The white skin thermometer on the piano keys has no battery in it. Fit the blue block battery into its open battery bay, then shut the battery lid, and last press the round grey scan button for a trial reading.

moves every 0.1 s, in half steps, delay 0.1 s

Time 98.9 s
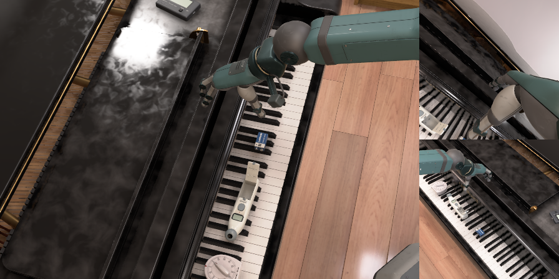C556 R498754440500600501405500532096t515488623i521606624m504606625e607678405

hold
Rm500498500
Ri498500500m500481499
Ri496500500m500456485
Ri495500500m501446462
Rm502460457
Ri498500500m502483470
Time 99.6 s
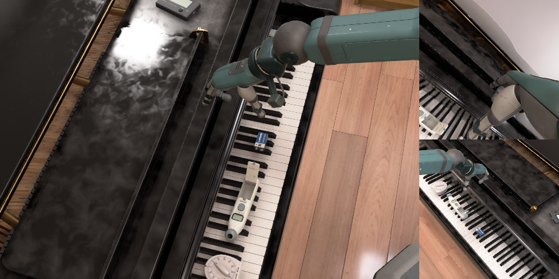C556 R498754440500600501405500532076t515488623i517605624m505552598e607678405

Rm501496488
Rm500499494
Rt500501500i500499500m500500495
R510502498t500512501i500489501
R526506496t500513501i500487501
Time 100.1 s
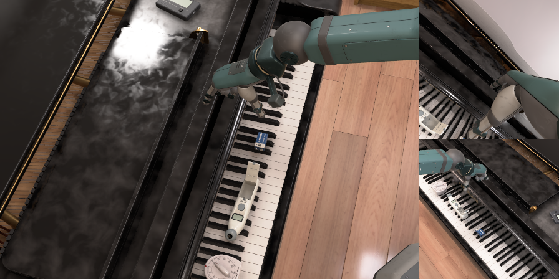C556 R499754439500600501405500532070t515489623i516604624m506543575e607678405

R551510492502498499500t500514501i500485501
R572516490504498498500t500513500i500486500
R587524490504498498500t500513500i500487500
R594532492504498500500t500502500i500499500
R592544499506498500500t500511499i500491499m500500499
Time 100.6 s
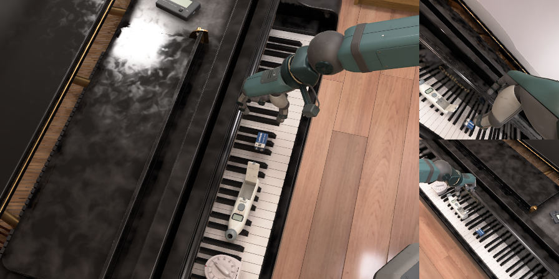C556 R516759437500600503405499531036t515511624i516581625m506544574e618672402

R584556509506500500500t500503500i500496500m500500501
R563570522506500500500t500503500m500500501
R538580534509500501500t500507499i500492499m500500499
R514588544509500501500t501518497i501482497m500500497
R492588549506502500500t500500501i500502500m500500499
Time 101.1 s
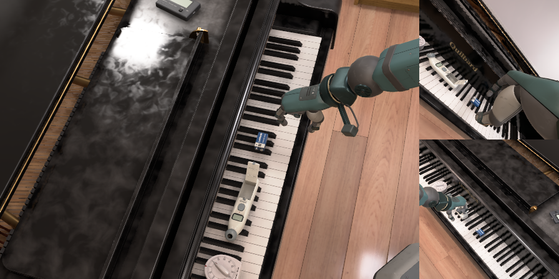C556 R532774441499599510405496531028t515516624i516575625m506544574e625670401

R475586549506500498500t499494501i499509501m500500501
R461582546t499491501m500500502
R452574541501500497500t500496500
R445562533500498496500
R452546524498498496500
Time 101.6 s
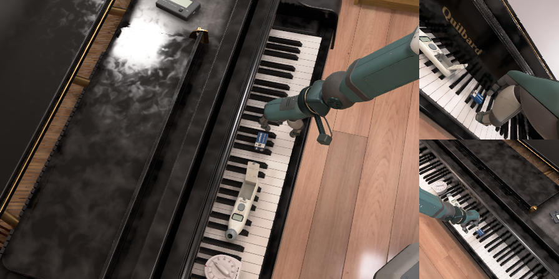C556 R523799454502599514405498531029t515517624i515577625m506543574e606680413

R465530514498500496500
R480514508
hold
hold
hold
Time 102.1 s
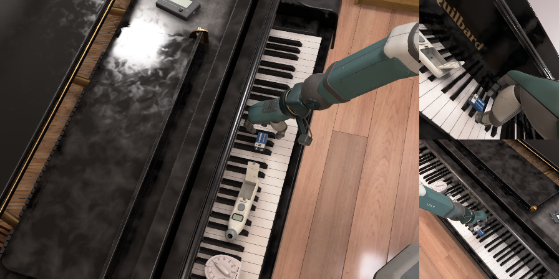C556 R517805457504599513405500530029t515516624i515577625m506543574e597688417

hold
R492510501
R486522503
R487530505
R493532503
R498528501
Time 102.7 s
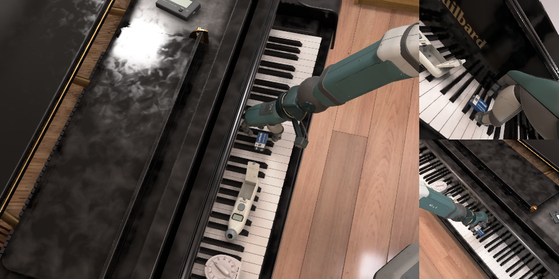C556 R515809458504599513405500530029t515516624i515577625m506543574e594691419

R500524500
R500512500
R500504500
hold
Rt500506500i500496500
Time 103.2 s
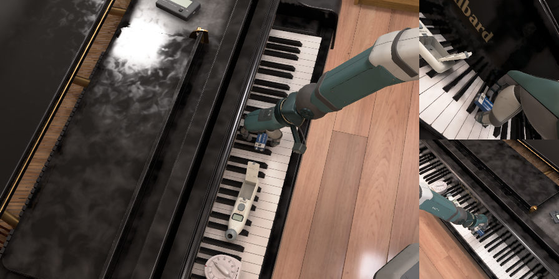C556 R514813458504599513405500530029t515516624i515577625m506543574e591694420

hold
Rt500506500i500496500
Rt500505500i500496500
Rt500504500i500496500
Rt500504500i500496500
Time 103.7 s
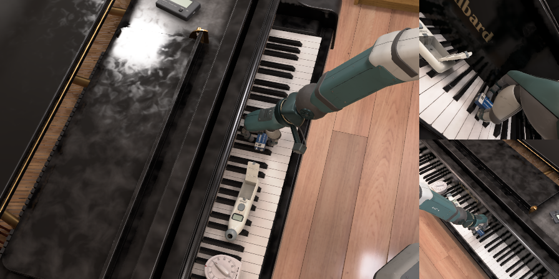C556 R514814458504599513405500530019t515524624i515572625m506543574e591694420

Rt500504500i500496500
Rt500504500i500496500
Rt500504500i500496500
Rt500504500i500496500
Rt499500500i499500500
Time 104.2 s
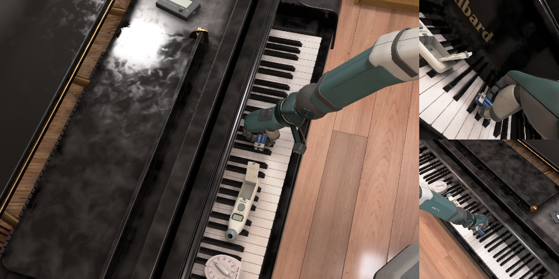C556 R514814458504599513405500530011t515529625i515566625m506543574e591694420

Rt501512496i502488496m500500498
Rt502524491i504476491m500500497
Rt504533485i506468486m500500497
R500500500498502501500m500500497
R500500500496506502500m500500497
R501498502493510503500m500500497
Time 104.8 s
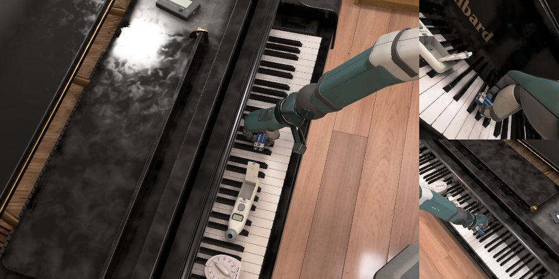C556 R514814458504599512405500531007t515532624i515565625m506544571e591694420

R502498504489518505500i506468486m500500497
R502500504487520505500
R501500502487520505500t503530486m500500497
R501500502489518505500
R501500502491514504500m500500497
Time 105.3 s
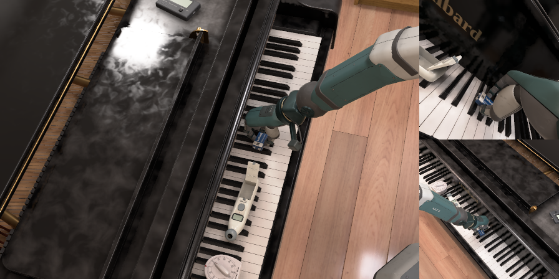C556 R514814458501600503410500543007t516533624i515565625m506544567e592694421

R501500502494508502500
hold
Rt502516495i503483495
Rt500501500i500499500m500500501
Rt500498500i500502500
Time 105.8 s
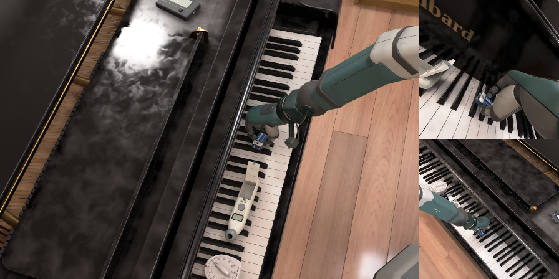C556 R514814458499600498414500551007t515532624i516565625m507544564e592694421

Rt500497500i500503500
hold
Ri500501500
Rt500504500i499496500m500500510
hold
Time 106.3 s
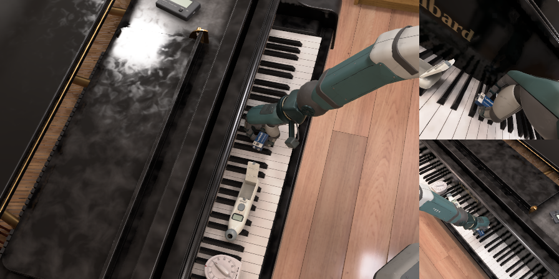C556 R514814458499600498414500551013t515529624i516569625m507544565e592694421

Ri500495500
Rt501510497i502488497m500500501
Rt502522492i504477491m500500497
Rt504532485i506468485
Rm500500497
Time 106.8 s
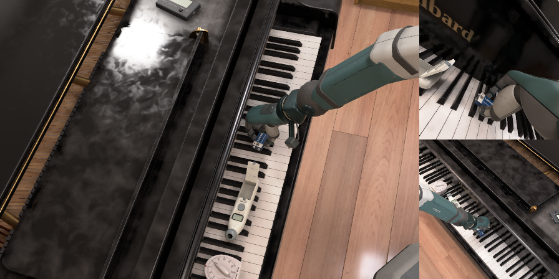C556 R514814458499600498414500551008t515531624i515565625m507543573e592694421

Rt504532486i506469486m500500497
Rm500500497
Rm500500497
hold
R502490499m500500497
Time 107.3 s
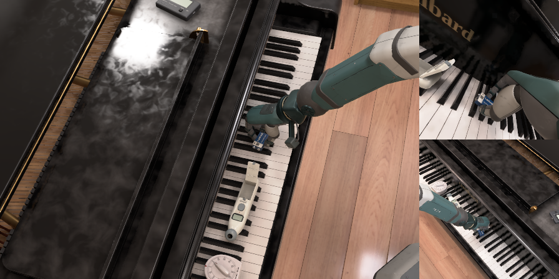C556 R514814458499600498414500551007t515532624i515564625m507544568e592694421

R503472497
R515456483m500500497
R535446458499500503500
R544448434497498503500
R542454418496494502500m500501499
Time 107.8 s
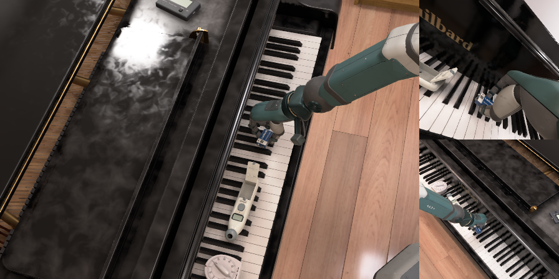C556 R518805454498600497414500550007t515532624i515564625m507544564e598687417

R521470407496490502500
R491484400496486502500
R468496396496482502500
R457504399496482502500
R446512427496488502500
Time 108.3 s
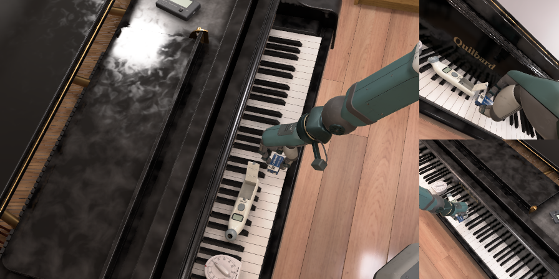C556 R520798429496600494409499541008t515532624i515564625m507545563e604679406

R434522471
R437528500498500501500
R458528508498502501500
R481520506
R493508503
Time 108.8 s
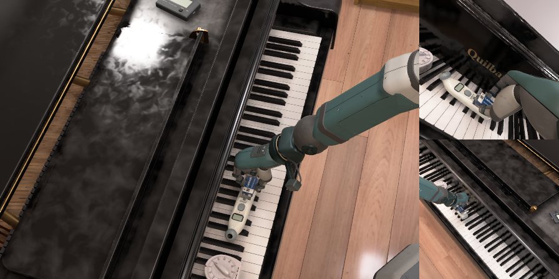C556 R506804422496600492407499536008t515532624i515564625m507545563e594687405

hold
Rt503532485
hold
R501502502
R501506502502498499500
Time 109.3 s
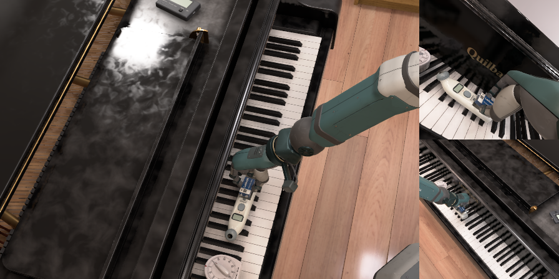C556 R505805422496600492407499536008t515532624i515565625m507545563e592688405

R501508502504496498500
R501508502
R502510504502498499500
R502510504
R503510501501500502500
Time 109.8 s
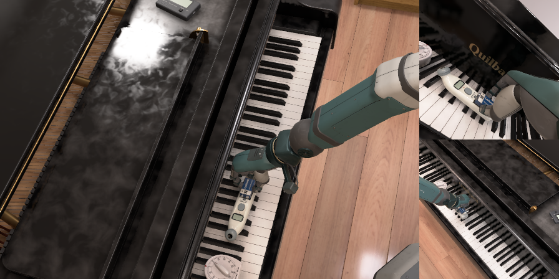C556 R505808423497600493406499534008t515532624i515565625m507545563e591689405

R504514498502500504500
R504518498502500506500
R504518498502500506500
R504518500502500504500
R504522500501500502500
